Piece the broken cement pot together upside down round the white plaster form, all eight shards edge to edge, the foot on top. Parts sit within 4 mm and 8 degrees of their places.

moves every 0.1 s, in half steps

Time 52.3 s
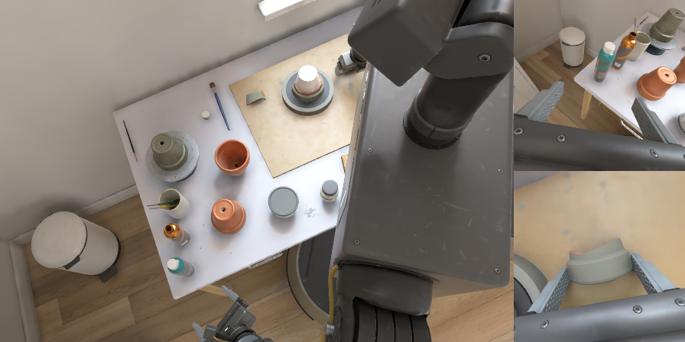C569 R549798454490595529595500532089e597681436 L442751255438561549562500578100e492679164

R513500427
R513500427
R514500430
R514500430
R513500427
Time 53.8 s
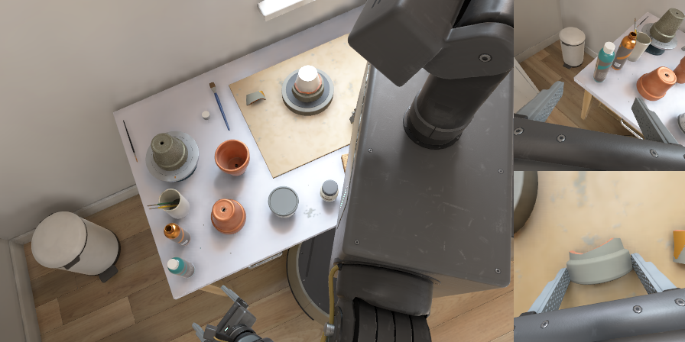C569 R558799407490595529595500532089e610691414 L442751255438561549562500578100e492679164

R503504480
R503502487
hold
hold
hold
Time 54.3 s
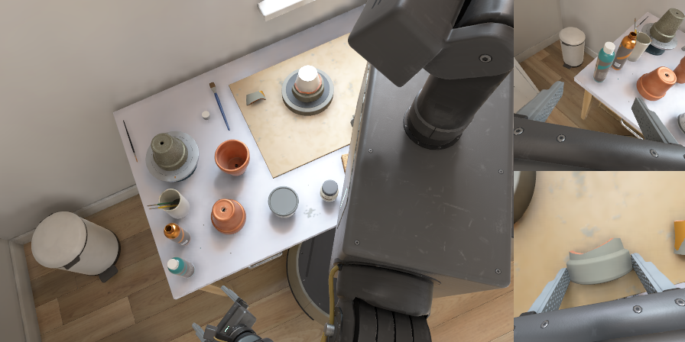C569 R558799404490595530595500532089e610692412 L442751255438561549562500578100e492679164

R500500500500500500521
hold
hold
hold
hold
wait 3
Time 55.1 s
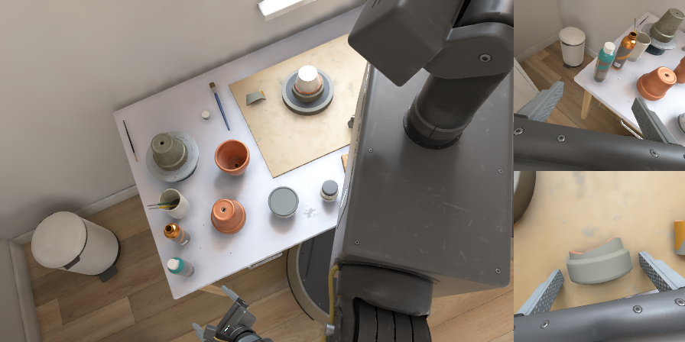C569 R558799404490595530595500532110e610692412 L442751255438561549562500578100e492679164

R499490502496500499500
R499470502490500497500
R498466503482500494500
R496480502472500491500e467456583
R496494505466500489500e438462596
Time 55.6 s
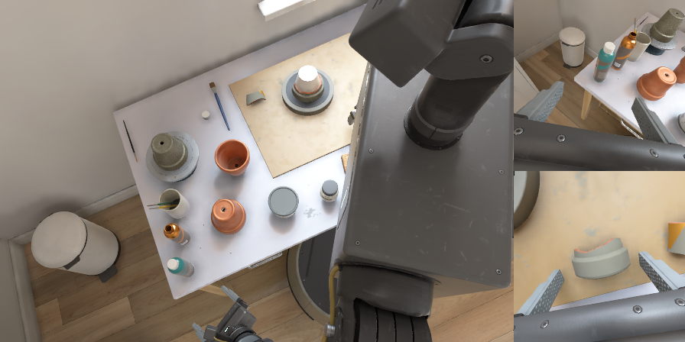C569 R558794404493598520595500532110e608685423 L442751255438561549562500578100e492679164

R500500507460500487500e425468591
R502500507451500482500
R502496507443500479500
R504492508440500477500
R501490508438500475500
